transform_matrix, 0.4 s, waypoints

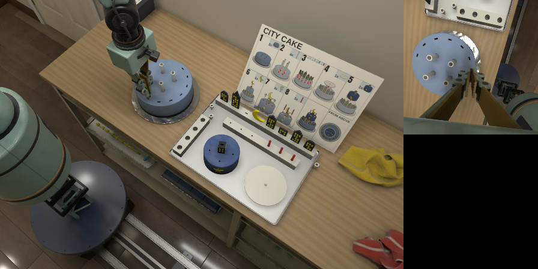R 427 -263 152, 1 0 -100, -100 -5 -1, 4. Base. Camera 18 -824 1044, 37 30 -88, 58 -81 -3
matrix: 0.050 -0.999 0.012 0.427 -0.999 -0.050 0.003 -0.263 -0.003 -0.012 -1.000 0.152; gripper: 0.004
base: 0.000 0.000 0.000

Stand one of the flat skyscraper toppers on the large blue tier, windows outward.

matrix: 0.050 -0.999 0.011 0.427 -0.999 -0.050 0.004 -0.262 -0.004 -0.012 -1.000 0.142; gripper: 0.006
